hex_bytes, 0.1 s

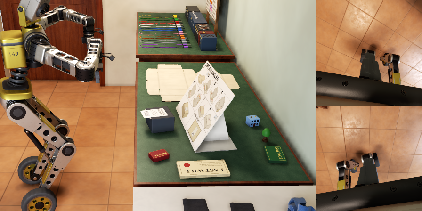R -314 826 1961, 0 100 0, 30 0 -95, 0. L -409 797 2315, 0 100 -1, 32 -1 -95, 0. Base. Camera 915, 1 44 90, 100 -3 0

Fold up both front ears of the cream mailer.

800800800800800800FFF7D56F9854800800800FFF800800800
